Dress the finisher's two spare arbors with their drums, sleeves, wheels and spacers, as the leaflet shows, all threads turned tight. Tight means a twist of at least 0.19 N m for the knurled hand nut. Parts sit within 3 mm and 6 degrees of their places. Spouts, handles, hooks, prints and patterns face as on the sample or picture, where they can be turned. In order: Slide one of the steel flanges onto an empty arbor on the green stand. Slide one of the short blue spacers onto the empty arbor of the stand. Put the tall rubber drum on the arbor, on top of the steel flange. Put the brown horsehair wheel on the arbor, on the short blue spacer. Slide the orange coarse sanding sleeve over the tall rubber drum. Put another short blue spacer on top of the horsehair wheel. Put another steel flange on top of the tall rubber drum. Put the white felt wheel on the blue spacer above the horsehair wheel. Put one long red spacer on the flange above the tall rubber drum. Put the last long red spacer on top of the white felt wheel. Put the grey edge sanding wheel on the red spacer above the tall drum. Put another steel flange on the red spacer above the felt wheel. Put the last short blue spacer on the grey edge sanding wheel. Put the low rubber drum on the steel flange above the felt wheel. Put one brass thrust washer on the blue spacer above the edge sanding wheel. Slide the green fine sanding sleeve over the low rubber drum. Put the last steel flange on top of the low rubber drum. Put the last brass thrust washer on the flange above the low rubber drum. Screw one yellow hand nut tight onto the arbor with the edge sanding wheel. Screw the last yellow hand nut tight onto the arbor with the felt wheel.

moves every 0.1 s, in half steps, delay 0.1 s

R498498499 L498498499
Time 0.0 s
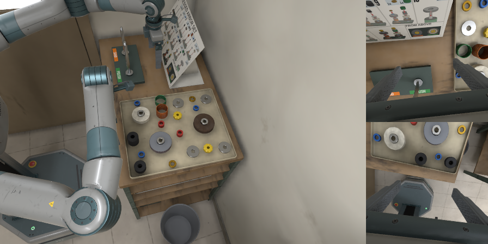C559 R452700358500600500530500405128e460649275 L483713464500600500530500405128e401660483

R498494499 L498494499
R498482499e501488503 L498482499e506486494
R498466499e501470503 L498464499e505468496
R498448499e501454503 L497446498e505452496
R497436498e501444503 L496434500e506442494
R497432498e501440503 L496432500e506440494
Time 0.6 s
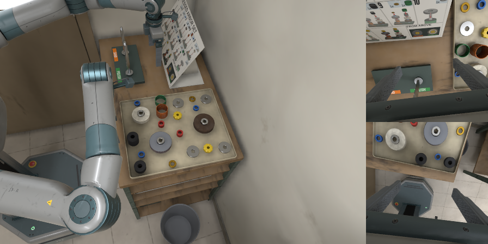C559 R452696358500600500530500405128e460644275 L483708464500600500530500405128e401656483

R498434499e501440503 L498432499e507440492
R497436501e501442503 L498434499e507440492
R498440499e501444503 L498438499e506444494
R498440499e501446503 L497440498e506444494
R498442499e501448503 L497444498e506446494
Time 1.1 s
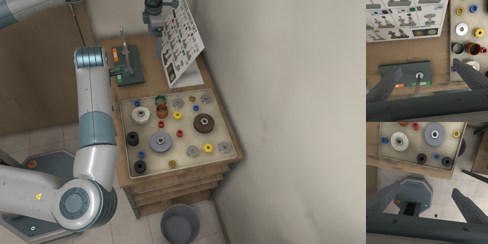C559 R452682358500600500530500405128e460631276 L483694464500600500530500405128e401643483

R497448498e502452501 L497448498e506450494
R497460498e502458501 L498460499e505456496
R498476499 L498476499
hold
hold
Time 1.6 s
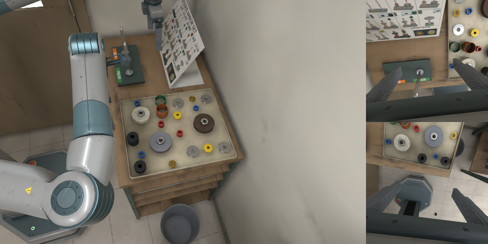C559 R452673358500600500530500405128e460621275 L483685464500600500530500405128e401633483

R497496501
hold
hold
hold
B501498499
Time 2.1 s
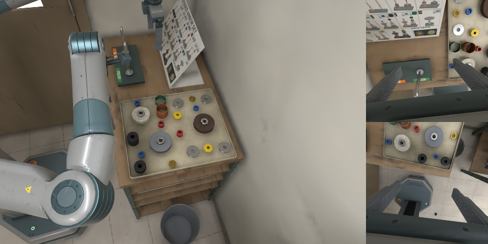C559 R452672358500600500530500405128e460621275 L483685464500600500530500405128e401632483

B503489494
B507476486
L502496489 B510463479
B513453472
B515445468
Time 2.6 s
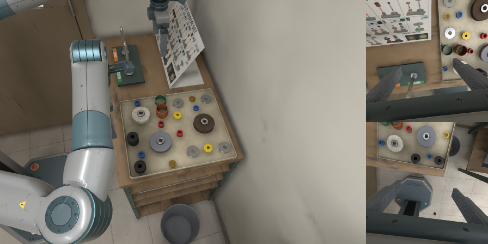C559 R457672347500600499527499404128e463621262 L492685451500600499527499404128e411632472

B516441466
R495496502 B516440465
B515443466
B514448469
B512456473
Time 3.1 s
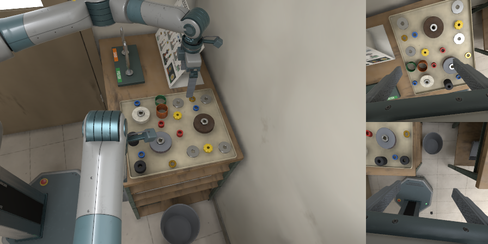C559 R473672300500600500514500401128e467621217 L520685399500600500514500401128e442632432

B510466479
B506478487
hold
hold
hold
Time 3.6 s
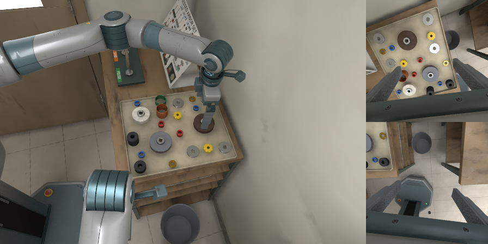C559 R478673275500600501508501400128e467621194 L532685371499600501508501400128e456632410

hold
hold
hold
hold
hold
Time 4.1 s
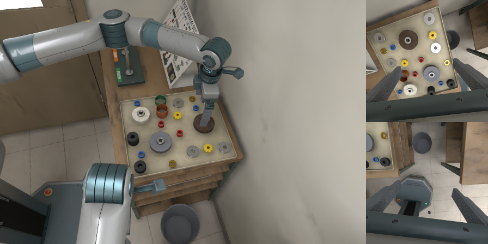C559 R478672277500600500508500400128e467621195 L532685373500600500508500400128e456632410

hold
hold
hold
hold
hold
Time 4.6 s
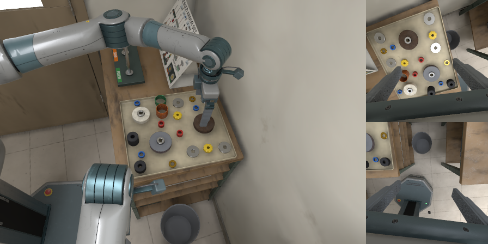C559 R477672277500600500508500400128e467621195 L532685373500600500508500400128e456632410

E508501
E532503
E565505
E595507
E611508
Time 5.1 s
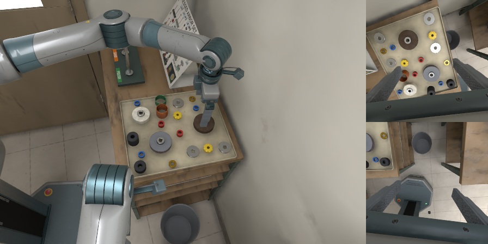C559 R477672277500600500508500400128e467621195 L532685373500600500508500400128e456632410

E608508
E585507
hold
hold
hold
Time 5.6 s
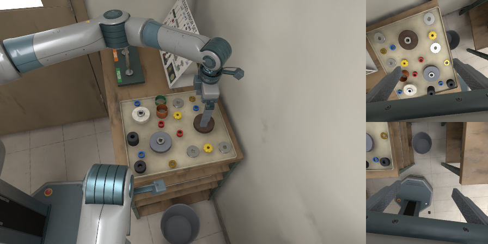C559 R478672277500600500508500400128e467621195 L532685373500600500508500400128e456632410

hold
hold
hold
hold
L512516496500500497460
L531536495500498493460
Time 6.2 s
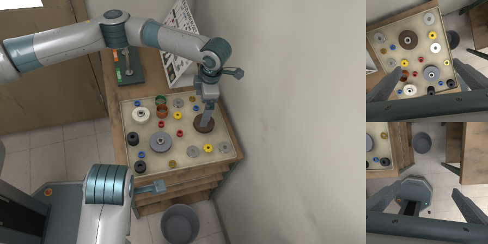C559 R478672277500600500508500400128e467621195 L532685373500600500508500400123e456632410

L557568490503494483460
L578592488503490473500
L592610487506488464500
L599616487505488459500
L601620486505488456500e510570466
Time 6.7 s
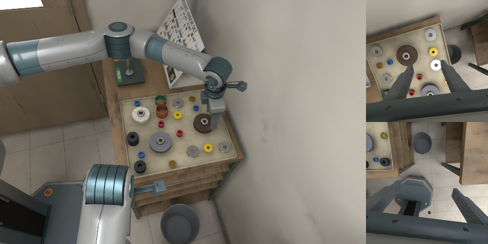C559 R478672277500600500508500400128e467621195 L546701371515599502514500401067e458640406

L599620487507488455500
L596622489508488457500
L588620488509488459500
L567606491506490468500
L546586492505494476500
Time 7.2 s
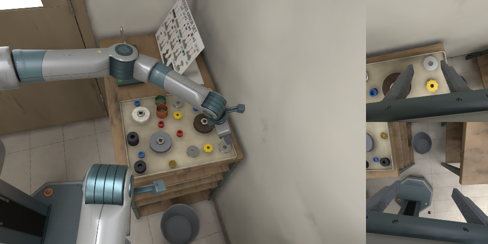C559 R478672277500600500508500400128e467621195 L566727369541590510522501403067e460655398

L524552495
hold
L500506500
hold
hold
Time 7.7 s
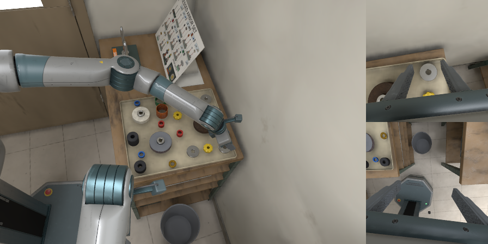C559 R477672277500600500508500400128e467621195 L571736368548587512524500403067e460663392

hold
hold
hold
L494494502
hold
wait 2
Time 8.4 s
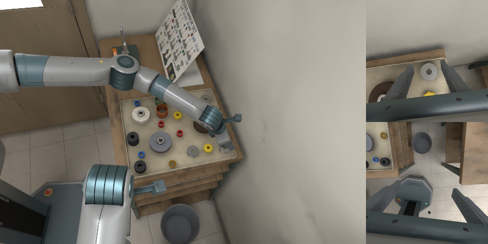C559 R478672277500600500508500400128e467621195 L571736368548587512524500403067e460663393

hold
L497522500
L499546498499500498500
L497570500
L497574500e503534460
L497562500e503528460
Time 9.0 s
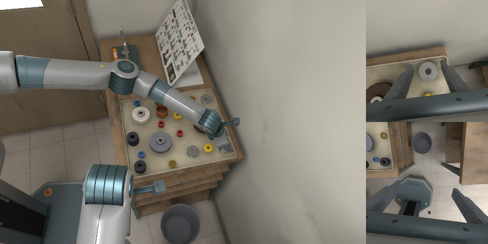C559 R478672277500600500508500400128e467621195 L571744368548587512524500403067e460666390

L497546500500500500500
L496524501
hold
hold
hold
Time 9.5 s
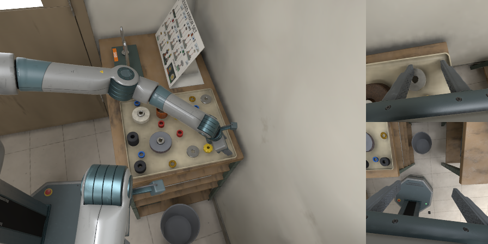C559 R477672277500600500508500400128e467621195 L571750368549586513524500403067e460669386

L494484499
L494458499496500501500
L492420503
L487396512
L470404530498500501500
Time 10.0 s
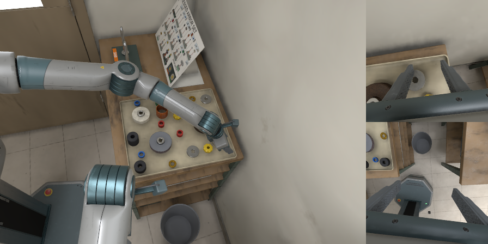C559 R478672277500600500508500400128e467621195 L571743368549587512524499403067e460667390

L458430545
L462480543
L474516529e489504525
L487526512e498508501
L492516503e503508493
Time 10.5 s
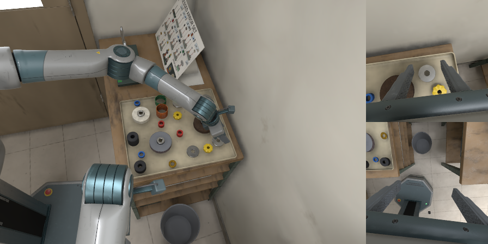C559 R477672277500600500508500400128e467621195 L565735375548587511524499403067e456662404

hold
hold
hold
hold
L495522504
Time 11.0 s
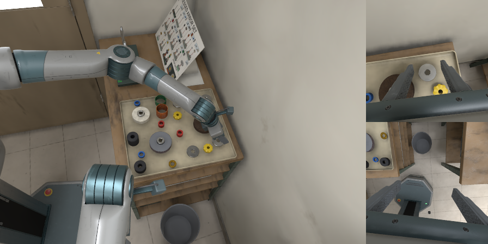C559 R477672277500600500508500400128e467621195 L564737376548587511524499403067e456663404

L494546505502500499500
L494566505
L495570504
L497560500
L497544500
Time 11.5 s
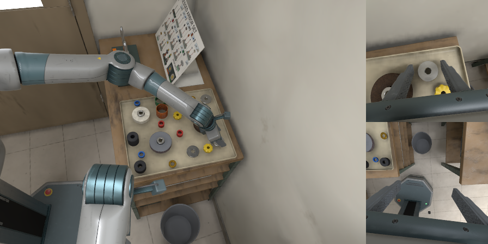C559 R478672277500600500508500400128e467621195 L564748377548587512524500403067e455668402

L497522500
hold
L497500500
hold
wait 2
L497496500500500500482
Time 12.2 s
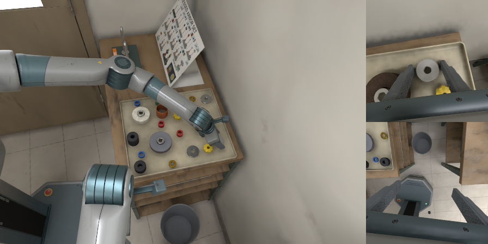C559 R478672277500600500508500400128e467621195 L564752377548587512524500403067e455671400

hold
L497498500
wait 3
L497492500500500500490
L497472500
L494446505502498499500e503470515
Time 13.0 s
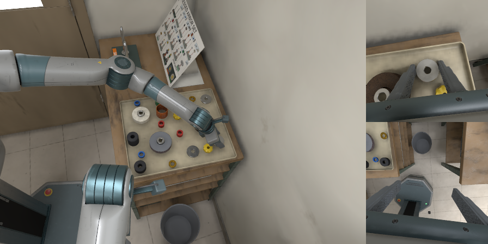C559 R478672277500600500508500400128e467621195 L564752376548587512524500403057e455671400

L474416526e492452553
L450398551500494500500
L426398578500490500500
L408406599498486501500
L399420610500484500500
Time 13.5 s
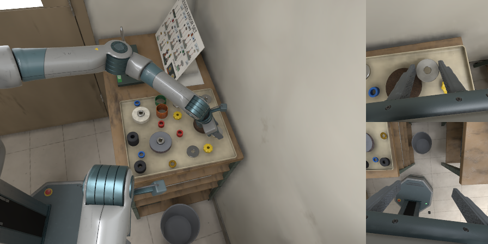C559 R478672277500600500508500400128e467621195 L558737383548586514527500404057e451662413

L394428616498482501500
L393436618501482502500e413464605
L389440620501480502500e410464597
L389444620501480502500e405464591
L388448621498480501500e399466586
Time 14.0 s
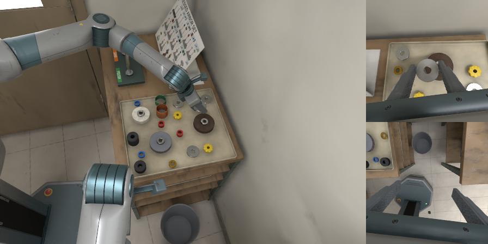C559 R478672277500600500508500400128e467621195 L537722407546586520539500408057e433655438

L388452621498480501500e394468579
L386454622500480500500e390470573
L386456622501480502500e387472565
L386456622501480502500e386470558
L385458621501480502500
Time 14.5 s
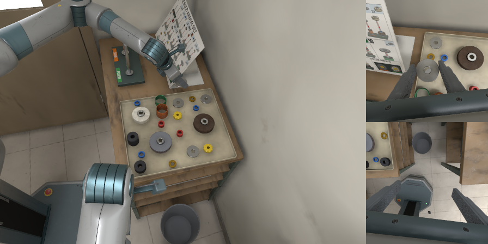C559 R477672278500600500508500400128e467621195 L514713432543586526551500414057e410648455

L385460621500480500500
L387462619500480500500
L388462621500480500500
L387464619501480502500
L385466621501480502500
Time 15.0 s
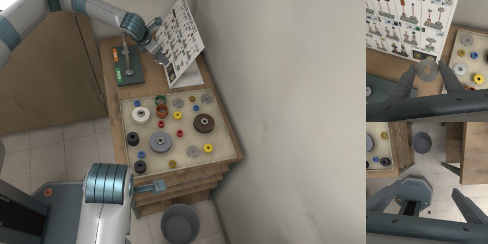C559 R477672278500600500508500400128e467621195 L491705458539587531563500422057e384642465

L385468621500480500500
L385470621500482500500
L385472621500482500500
L385472621501482502500
L387476619503482500500e408484495
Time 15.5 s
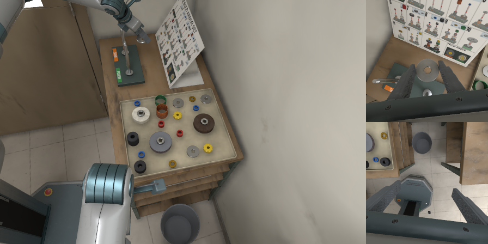C559 R477672278500600500508500400128e467621194 L467699484534587536573500432057e359636467

L390480617503486500500e414490491
L404490599502490499500
L425500577
L454502546
hold
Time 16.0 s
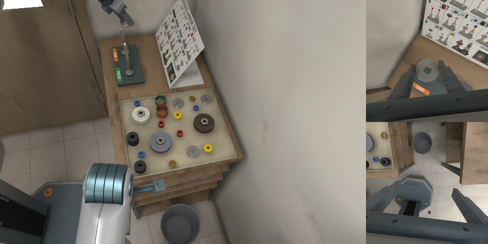C559 R477672278500600500508500400128e467621194 L446697507531587539579500439057e341633465

L492498506
hold
hold
hold
hold
hold
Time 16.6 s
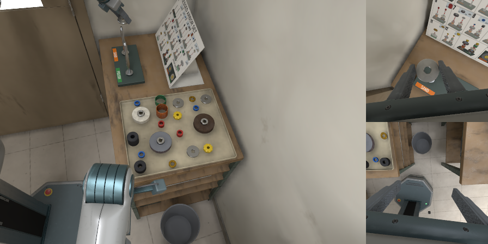C559 R477672278500600500508500400128e467621194 L443697510530587540579500439057e339632465

L500494493
hold
hold
L498496497
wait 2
L484508485498500501500
L474520474
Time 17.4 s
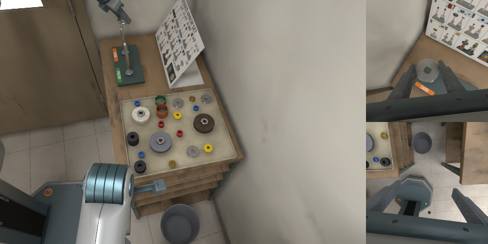C559 R477672278500600500508500400128e467621194 L444697509530587540579500439057e340632465

L474530474
L484536485
L493538493
L498540497
L499536496
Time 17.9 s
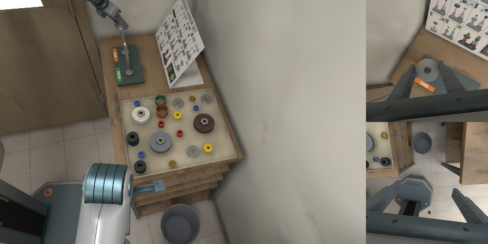C559 R477672277500600500508500400128e467621194 L440704506530587539579500439057e337632464

L498538497
L498552497
L498570497
L498586497
L498596497
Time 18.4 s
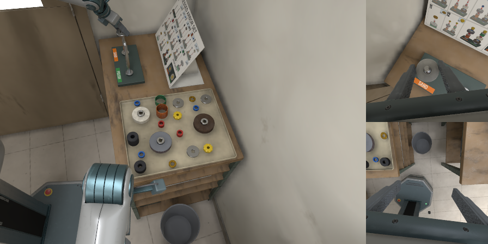C559 R477672277500600500508500400128e467621194 L440714506530587539579500439057e339632465

L498600497
L498600497
L496592498
L498582497
L496562498
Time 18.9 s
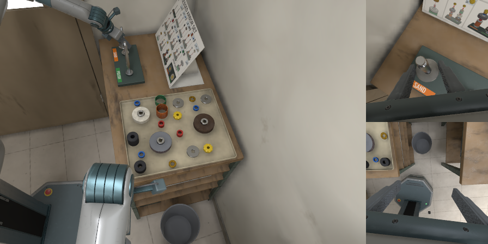C559 R478672278500600500508500400128e467621194 L440736506530587539579500439057e347635466

L498542497
L498520497
hold
hold
hold
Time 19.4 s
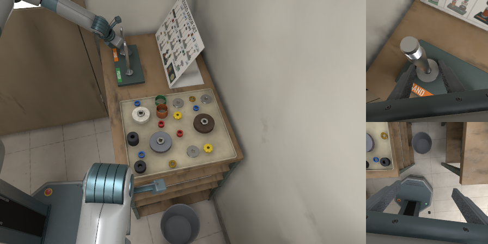C559 R477672278500600500508500400128e467621194 L440745506530587539579500439057e351637467

L498498497500500500510
L498496497500500500508
hold
hold
L499480498
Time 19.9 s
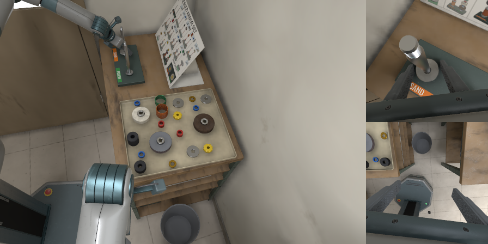C559 R477672277500600500508500400128e467621194 L440745506530587539579500439065e351637467

L499452498
L499414498e460486497
L499376498e448484493
L497350500
L499336498
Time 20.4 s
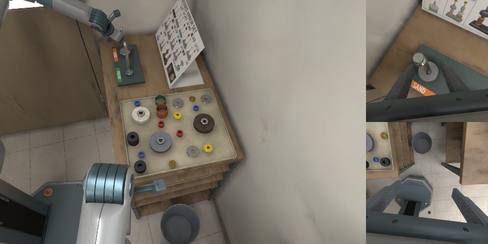C559 R477672278500600500508500400128e467621195 L440734506530587539579500439065e346635466

L499334496
L504332492
L519342479
L547360456
L575392430
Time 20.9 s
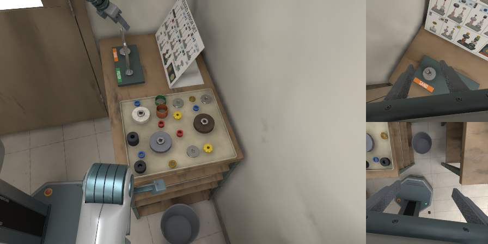C559 R477672277500600500508500400128e467621195 L441700505530587539579500439065e337631464

L601432412
L616468398
L622498392
L622518392500498497500
L619532391e638528496
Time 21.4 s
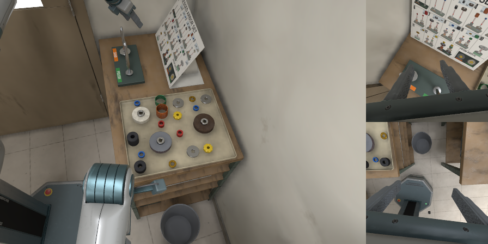C559 R478672277500600500508500400128e467621195 L461686488530587539579500439065e356634467

L617540393e642526488
L617548393e645526479
L617554395
L615558397500500500500
L614564398
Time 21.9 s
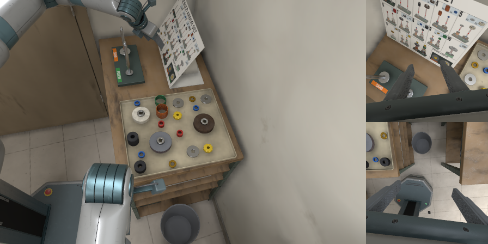C559 R477672277500600500508500400128e467621195 L487695466530587539580500440065e385640464

L612568399
L610570400502498499500
L608574400e630542428
L606576401
L606580404
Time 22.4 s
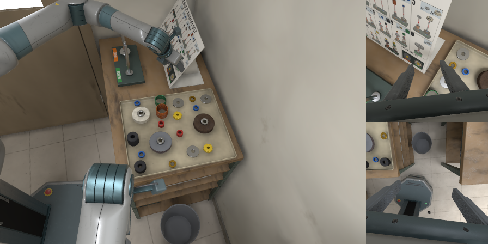C559 R478672278500600500508500400128e467621195 L511710446529587540581500441065e413649453

L602584406
L597590410
L586588421
L565582440
L541560461500500497500e542534442
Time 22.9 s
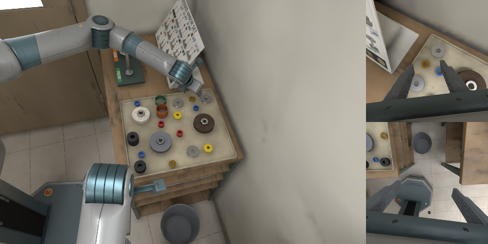C559 R478672277500600500508500400128e467621195 L532729427529587540581501441065e435659434

L519534481e524516468
hold
L500500497
hold
hold
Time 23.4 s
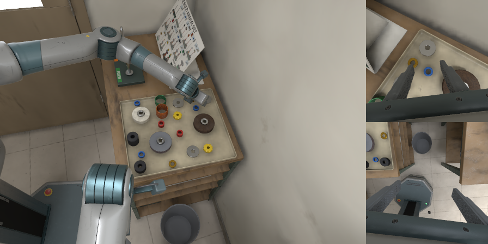C559 R477672277500600500508500400128e467621195 L538737422530587540581500441065e440663428

hold
hold
hold
L497498502
hold
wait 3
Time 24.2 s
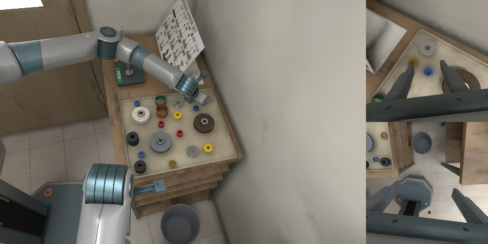C559 R477672277500600500508500400128e467621195 L538737422530587540581500441065e440663428

L496520498500500500474
L496544498
L496564498
L497568500500498500500
L497558500
L499542498
